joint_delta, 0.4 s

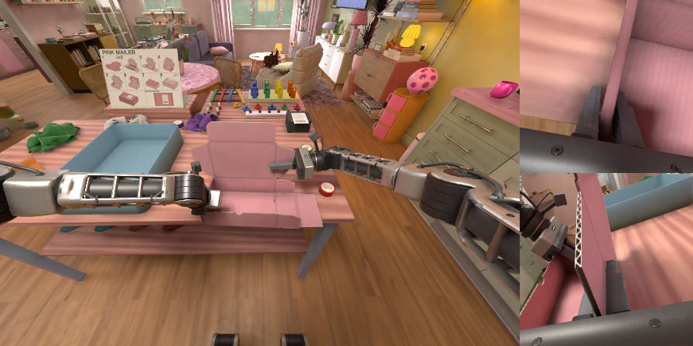R joints 66 26 -94 47 -3 66 -109, 544 -44 929, 0 99 -13, 99 -1 -10, 2. L joints 72 43 -104 111 39 -72 -99, 454 173 838, 45 9 -89, -2 -99 -11, 14. Torso joints 442. Base. Head 0 45. Camera 118 1 1318, 71 0 -71, 0 -100 0

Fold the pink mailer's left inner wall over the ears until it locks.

R493483493475495517503498 L492473491479470471525494 T499 E500500
